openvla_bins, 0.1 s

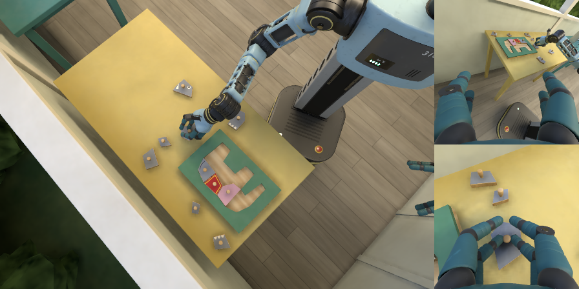R -116 -53 973, -67 32 66, -23 -95 22, 9, tips 19 -13 131, 19 12 131, -19 14 131, -19 -13 131. L 561 121 715, -85 16 51, -24 -97 -8, 112, tips 19 66 131, 19 -66 131, -19 -66 131, -19 66 131. Base. Camera 976, -1 -22 -97

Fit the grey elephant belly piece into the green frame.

128 128 128 128 128 128 8 128 129 127 128 125 127 128 125 126 128 132 126 128 128 128 128 128 128 255 128 128 128 128 128 128 128 128 128 128 128 128 128 128 128
